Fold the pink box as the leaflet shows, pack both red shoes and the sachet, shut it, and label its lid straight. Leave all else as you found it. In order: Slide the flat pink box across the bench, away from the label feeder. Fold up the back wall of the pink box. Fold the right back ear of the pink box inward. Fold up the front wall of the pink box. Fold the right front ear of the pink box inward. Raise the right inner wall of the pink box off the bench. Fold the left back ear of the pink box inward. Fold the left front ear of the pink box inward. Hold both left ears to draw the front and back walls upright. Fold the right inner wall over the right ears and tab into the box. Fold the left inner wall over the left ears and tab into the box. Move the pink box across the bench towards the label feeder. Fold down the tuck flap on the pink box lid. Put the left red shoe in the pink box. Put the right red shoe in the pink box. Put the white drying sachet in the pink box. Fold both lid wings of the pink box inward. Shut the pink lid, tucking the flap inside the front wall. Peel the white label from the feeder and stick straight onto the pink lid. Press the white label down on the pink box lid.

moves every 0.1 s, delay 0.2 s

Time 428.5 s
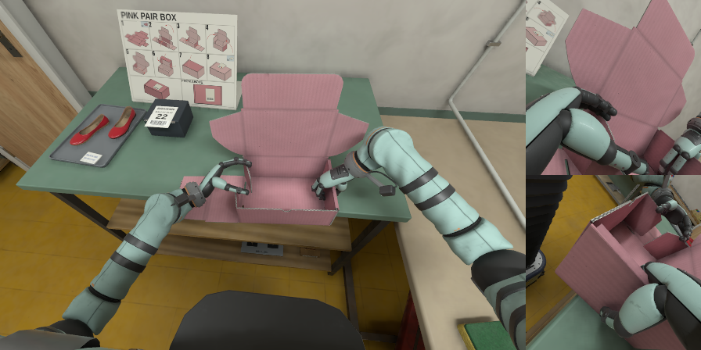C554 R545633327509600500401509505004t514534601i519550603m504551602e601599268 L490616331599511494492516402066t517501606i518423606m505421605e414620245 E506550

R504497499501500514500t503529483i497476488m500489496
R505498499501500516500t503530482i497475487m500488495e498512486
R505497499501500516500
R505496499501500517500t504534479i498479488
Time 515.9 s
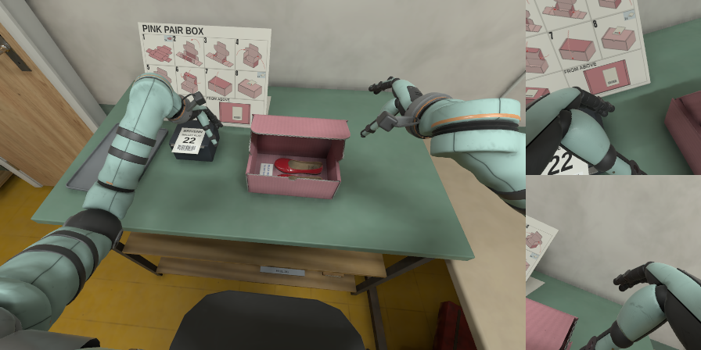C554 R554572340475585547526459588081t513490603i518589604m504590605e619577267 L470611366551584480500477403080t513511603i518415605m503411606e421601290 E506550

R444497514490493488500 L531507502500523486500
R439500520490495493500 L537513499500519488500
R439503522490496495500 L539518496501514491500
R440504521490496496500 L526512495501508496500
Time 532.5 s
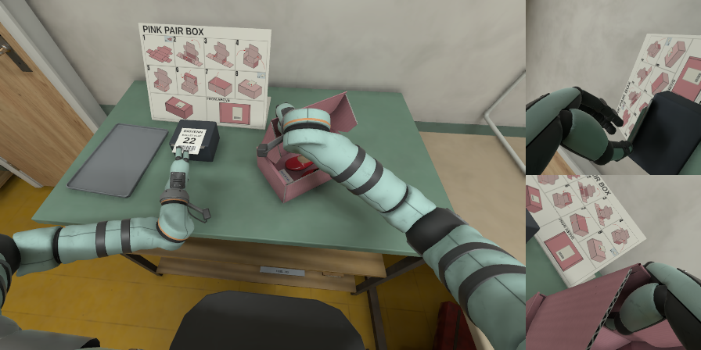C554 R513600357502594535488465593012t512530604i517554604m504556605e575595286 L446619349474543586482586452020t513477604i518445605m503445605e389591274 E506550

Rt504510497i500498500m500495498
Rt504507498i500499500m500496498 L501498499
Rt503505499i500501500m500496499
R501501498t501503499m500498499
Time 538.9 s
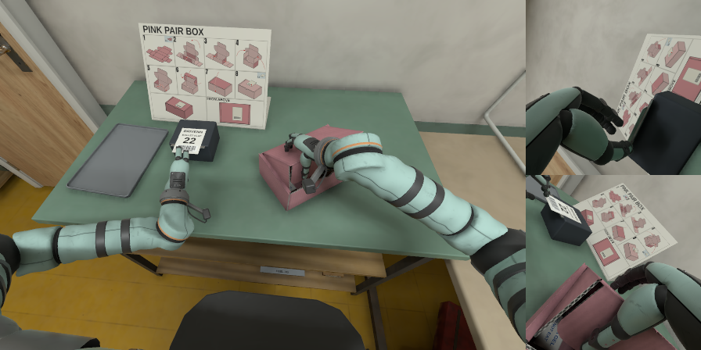C554 R522608338488597521458476588072t512497605i518579605m503585606e600594275 L446619349474543587482586452020t513477604i518445605m503445605e389591274 E506550

R500500499m500499500
Rt500502500
R500500499500500500500
Ri500494500
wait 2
R501501498499499499500
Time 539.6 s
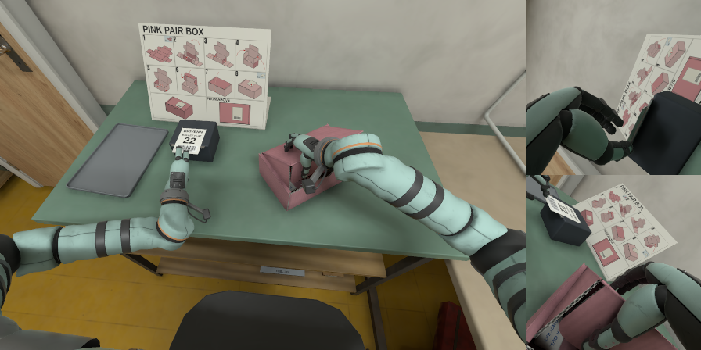C554 R522608338488597522458475587069t512498605i518578605m503583606e600594275 L446619349474543586482586452020t513477604i518445605m503445605e389591274 E506550

R501503498498499499500
R501504498497499499500
R501505497497499498500i500495501
R501506498496500498500t500499500i500495501
R501505498496500498500i500495501
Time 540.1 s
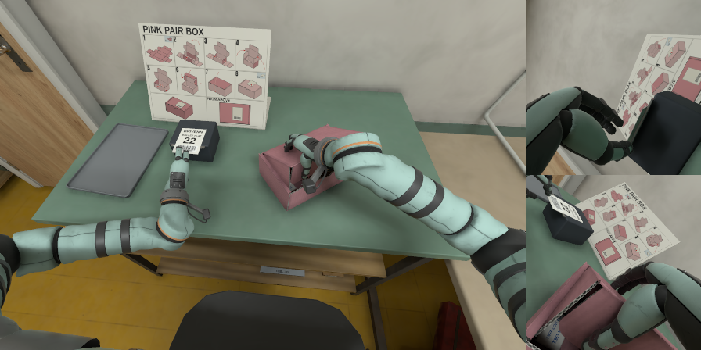C554 R522609338489597520457477587070t512499605i518579605m503583606e600593275 L446619349474543587482586452020t513477604i518445605m503445605e389591274 E506550

Rt500501500i500493501
Rt501504501i500492501
Ri500491501
Ri500492501
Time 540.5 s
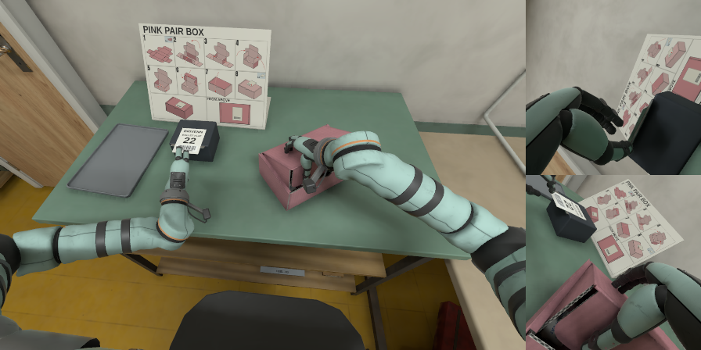C554 R522610337490598518457480588074t512496605i518581605m503584605e600593276 L446619350474543587482586452020t513477604i518445605m503445605e389591274 E506550

Rt500502501i500494501
R501501498498500499500t500501500i500498500m500499500
R502498497499500499500t500499500i500501500m500501500
R503497494500500500500t500498500i500501500m500501500
R505497491t500497499i500501500m500502500
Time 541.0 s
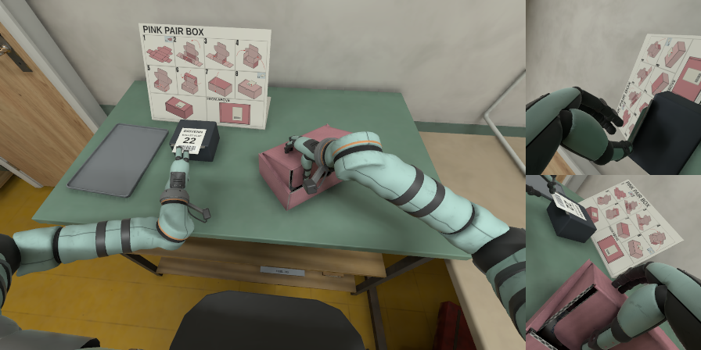C554 R522610337490598518457480588075t512497605i518582604m503585605e600593276 L446619349474543586482586452020t513477604i518445605m503445605e389591274 E506550

R506496489501500501500i500502500m500503500
R505497490t500497499i500503501m500503500
R503499494499500499500t501497499i500504500
R502500497497500498500t501497499i500505498
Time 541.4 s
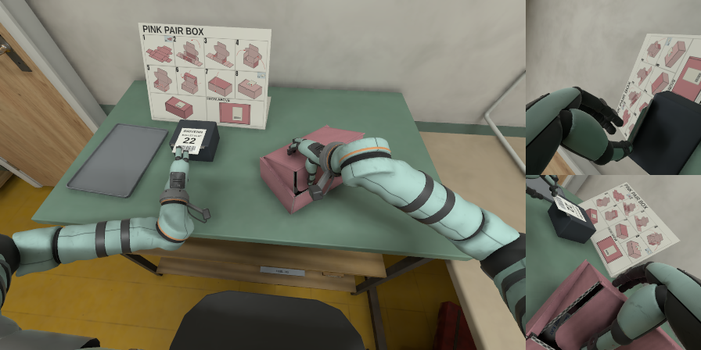C554 R524609333489597519457478587081t512493604i518587604m503589605e603594272 L446619349474543587482586452020t513477604i518445605m503445605e389591274 E506550

R501502498495500497500
R501503498494500497500
R501504498493500496500t500499500
R502505498493500496500i500502499m500498501
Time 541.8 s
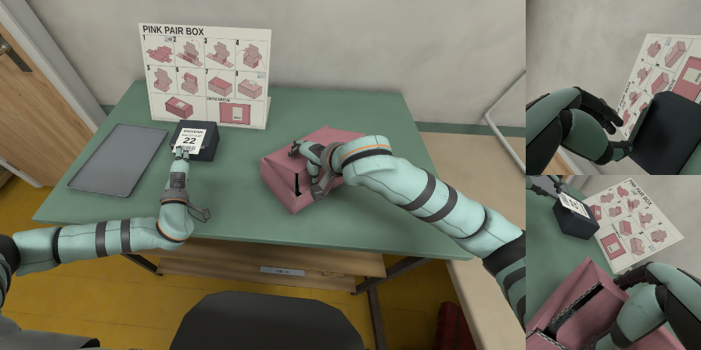C554 R525609332492599514456484588081t513490603i518589604m503591605e603592274 L446619349474543587482586452020t513477604i518445605m503445605e390591274 E506550

R501506498492500496500
R501505499492500496500m500497501
R500505499492500496500
R500505499492500495500
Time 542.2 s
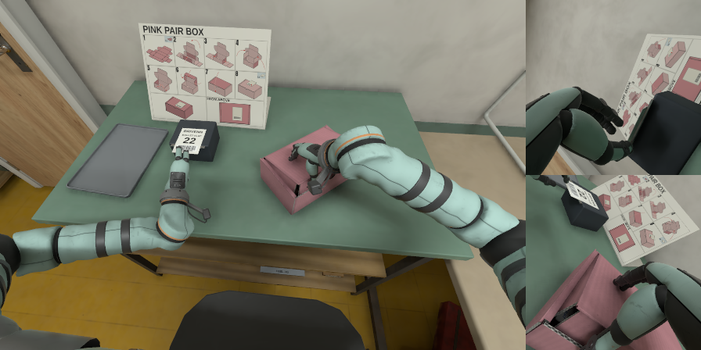C554 R525611331497600504455495589081t513489603i517588604m503591605e602590277 L446619349474543587482586452020t513477604i518445605m503445605e389591274 E506550

R500505499493500496500i500502499m501497501
R500504500494500497500
R500504500494500497500i500502499
R500504499495500497500
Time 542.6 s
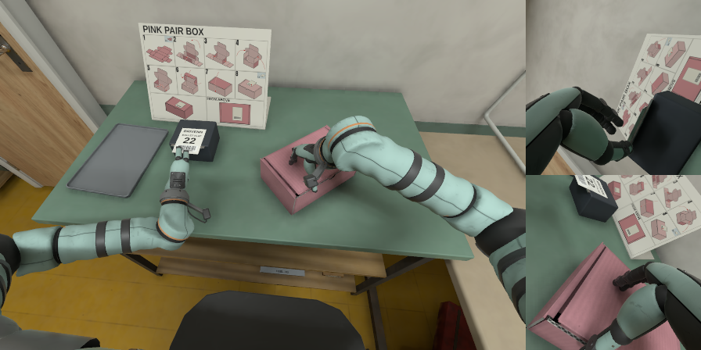C554 R526613331503600495456506589081t513489603i517587605m503590605e600587281 L446619349474543586482586452020t513477604i518445605m503445605e390591274 E506550

R500503499
hold
hold
R502497495502507501500m500497502
R504493492505515502500
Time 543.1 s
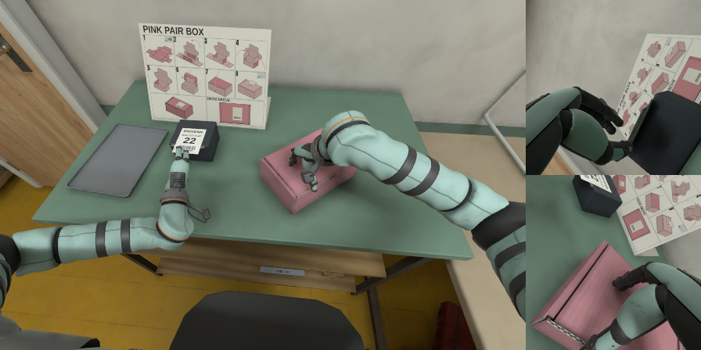C554 R526613331506599491456511589081t513489603i517586605m504590605e598585283 L446619349474543587482586452020t513477604i518445605m503445605e389591274 E506550

R505494491508519502500
R504498492510520502500m500501499
R502502493511521503500m500502499
R502505493511520503500m500502499
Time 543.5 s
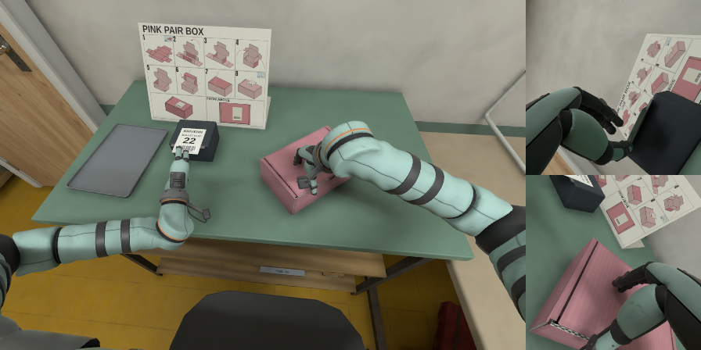C554 R527612329502600498473503596081t513489603i517586605m504587607e599587281 L446619349474543586482586452020t513477604i518445605m503445605e389591273 E506550

R501508496512514502500
R499511500511507500500
R498510501507503500500
R497507502
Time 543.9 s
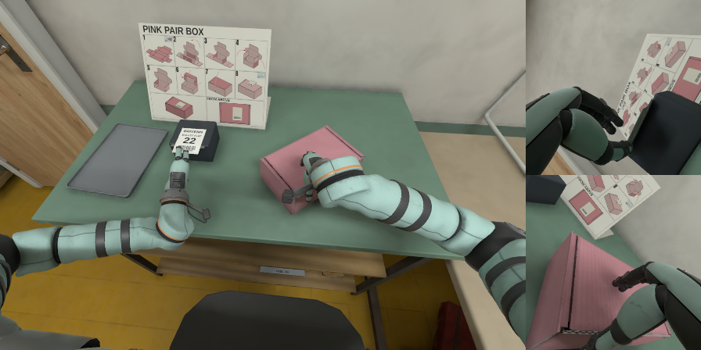C554 R528614328500599515501485599081t513489603i517586605m504589606e597594277 L446619349474543587482586452020t513477604i518445605m503445605e389591274 E506550

R495503503501503500500
R492501504500507500500i501504499e482507506
R488500505499510500500e474510506
R486500506499512500500i501504498e467513504
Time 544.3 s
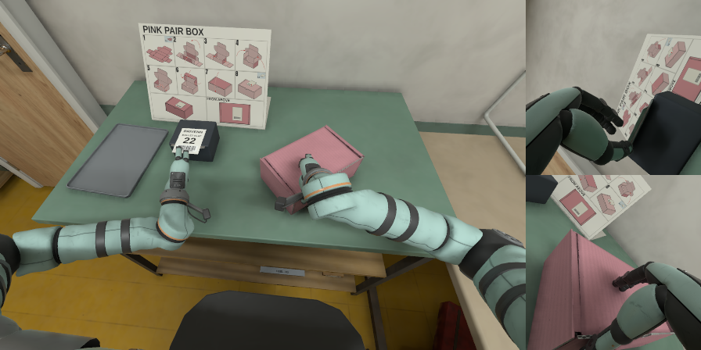C554 R526618329501598522506478597081t513489603i517586605m503590605e594597276 L446619349474543587482586452020t513477604i518445605m503445605e389591274 E506550

R485500506500514500500e462514502
R484500506500515500500i500501499
R483499508500516500500t502500500m500498500
R483499509500517500500t503501500m500497500
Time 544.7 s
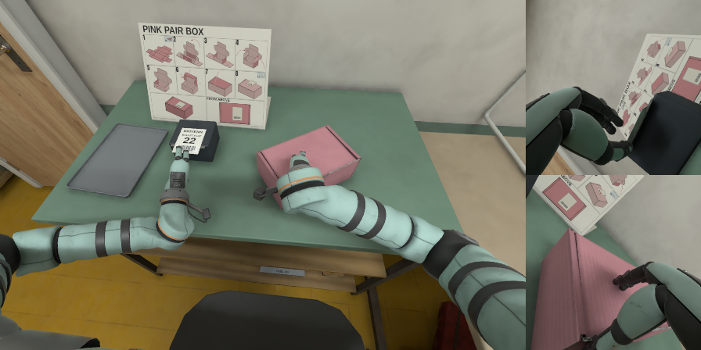C554 R520618332505598521526478594081t511489603i518588605m504591605e576604277 L446619349474543586482586452020t513477604i518445605m503445605e389591274 E506550

R484500510499517500500
R486500509500516500500i500503499m500499501
R488499508500515500500t503500501e467495502
R490499508500513501500i500503499m499499501e473491505
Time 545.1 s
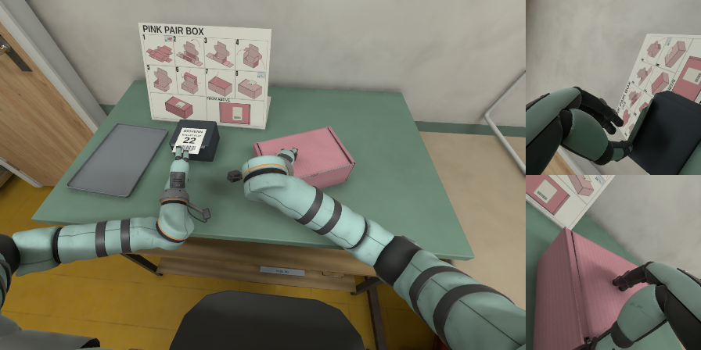C554 R513618336510598519546478586081t512489603i518587605m504590605e561607276 L446619349474543586482586452020t513477604i518445605m503445605e390591274 E506550

R492499508500511501500e478491505
R494498505500508500500i500499500e484492504
R497491499500502500500t501501500m499497500e494495504
R499483494500495500500t500501500m500498500e503498504
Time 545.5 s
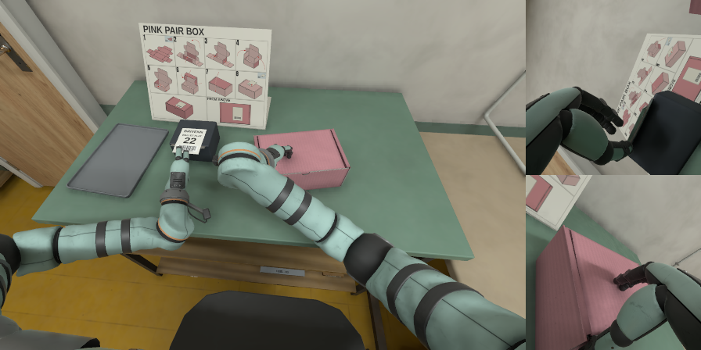C554 R508618340514598516564478574081t514489603i518590604m503591605e547604278 L447619349474543586482586452020t513477604i518445605m503445605e390591274 E506550

R501479493500489500500t499500500m501500500e512497508
R501479495500487500500t498499500e517494510
R501486498500491500500
R501495499
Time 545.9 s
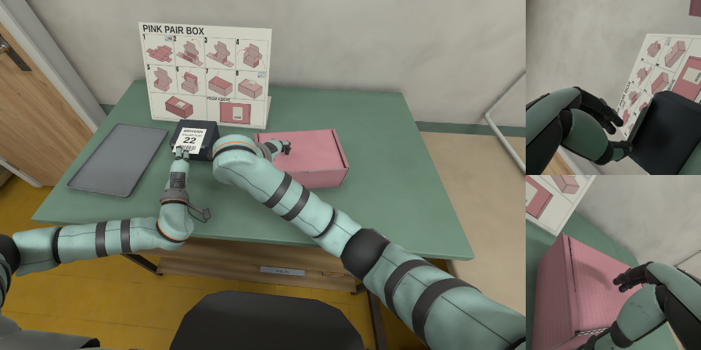C554 R508612339513598517558478578081t514490603i518589604m503589605e549603279 L447619349474543586482586452020t513477604i518445605m503445605e390591274 E506550

hold
hold
hold
hold
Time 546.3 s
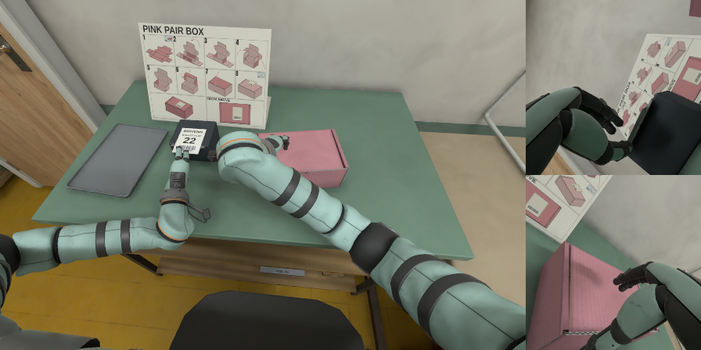C554 R507609339512598518552478583081t513489603i518589604m504589606e552602281 L447619349474543586482586452020t513477604i518445605m503445605e390591274 E506550

R502498499
R503498499
hold
hold
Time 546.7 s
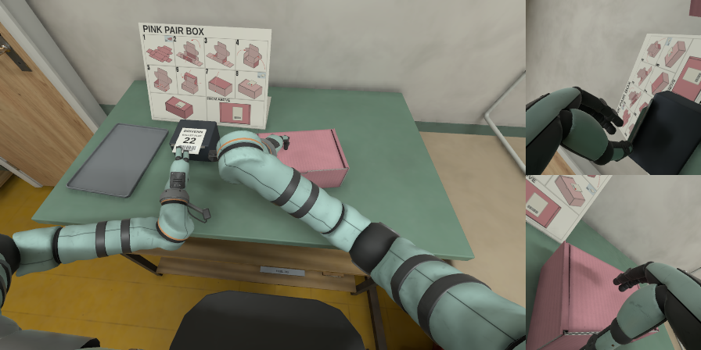C554 R508609339512598518552478583081t513489603i518589604m504589606e552602281 L447619349474543586482586452020t513477604i518445605m503445605e390591274 E506550

hold
R512485502500496500500t500505501i500490501m500495499
R523473505500491500500t500511501i500484501m500489499
R526478507500485500500t500511501i500485501m500488500
R526489509500481500500t500513500i500487500m500487500e562471522
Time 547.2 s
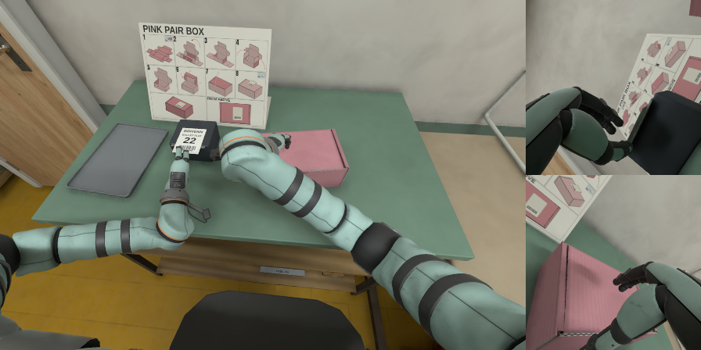C554 R510607339511598518550479584081t513490603i518586605m504588605e554601282 L447619349474543586482586452020t513477604i518445605m503445605e390591274 E506550

R526494510499479500500t500512500i500487500m500488500
R524495510498479500500t500512500i500488500m500488500
R523495510499479500500t500512500i500488500m500488500
R523496509499478501500t500511500i500490500m500488500
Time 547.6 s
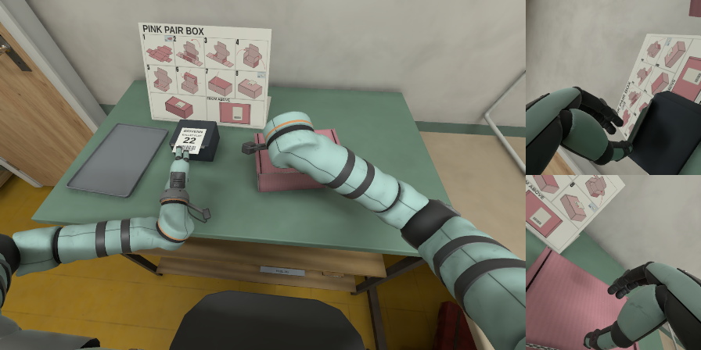C554 R521601343506598520526479594051t513506604i518567605m504572605e577591288 L447619349474543587482586452020t513477604i518445605m503445605e389591274 E506550

R523496509499478501500t500510500i500495500m500488500
R523496510500479500500t500510500i500496500m500495500
R524497511500479500500t500504500i500498500m500496500
R524497511499479500500t500504500
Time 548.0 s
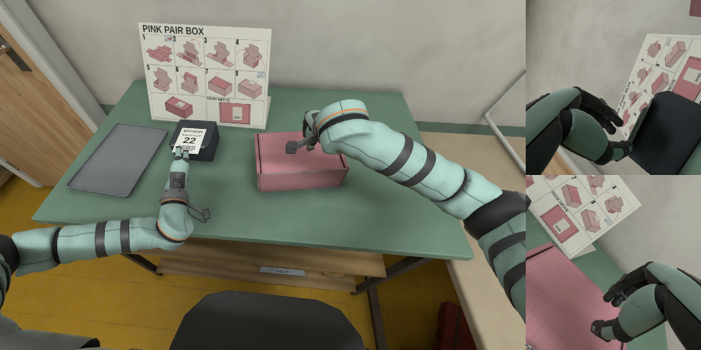C554 R530599348500598520493480598024t513519605i518554605m504557605e597582285 L446619349474543587482586452020t513477604i518445605m503445605e389591274 E506550

R523496510499479500500t500503499i500497499
R522496510499478501500t501513496i499491497m500495498
R522496510500478501500t500503500i500498500m500499500
R523496510500479500500t501507498i500496499m500498499
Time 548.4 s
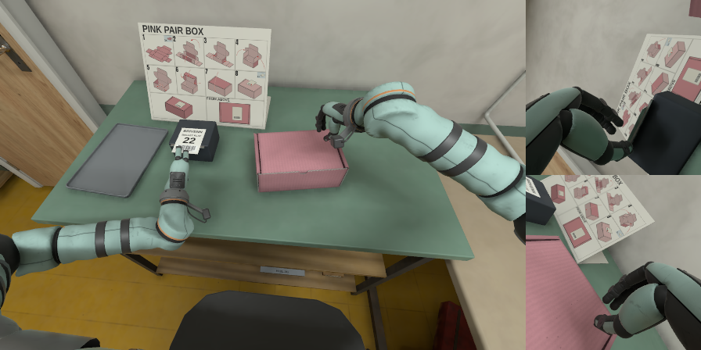C554 R540598353494598517463482591015t513525604i518552605m504553605e609576280 L446619349474543587482586452020t513477604i518445605m503445605e389591274 E506550

R523496510500479499500t499495502i500506502m500502501
R522496511500479499500i500505501
R522496510499478500500
R520497509499479500500
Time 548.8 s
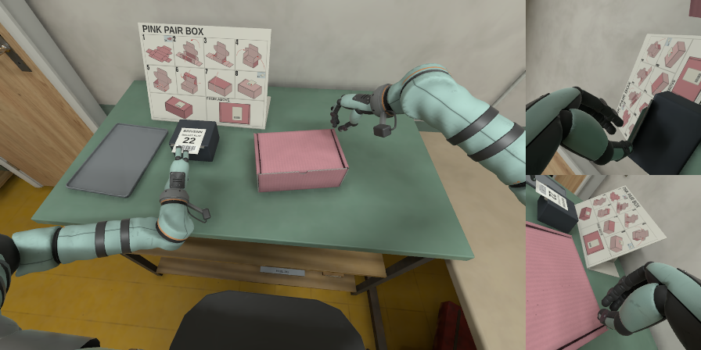C554 R550597358489598514435482574006t513531603i518548604m504551604e613571277 L446619349474543587482586452020t513477604i518445605m503445605e389591274 E506550

R511497505500487500500
R503498500
hold
hold
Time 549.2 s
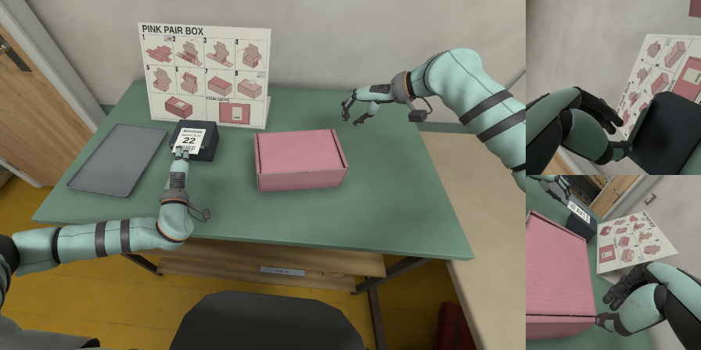C554 R558597362485598509417482553014t512527605i518553605m504553605e611570280 L446619349474543586482586452020t513477604i518445605m503445605e389591273 E506550

hold
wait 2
R499499499
hold
hold
